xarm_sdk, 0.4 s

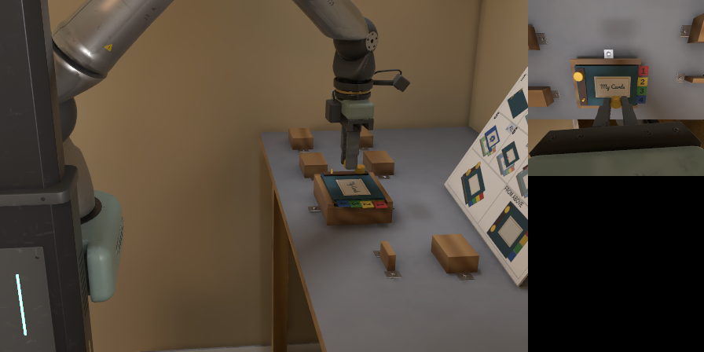R 189 -515 105, 1 1 -100, -100 -7 -1, 19. Base. Camera -1010 -226 535, 93 -10 -35, -11 -99 0
arm.set_servo_cartesian([189.2, -515.3, 105.5, -179.7, 0.3, -85.8])
arm.set_gripper_position(146)
base.move(0.0, 0.0, 0.0)

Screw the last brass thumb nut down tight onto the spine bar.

arm.set_servo_cartesian([252.0, -495.2, 97.0, -179.9, 0.4, -47.0])
arm.set_gripper_position(99)
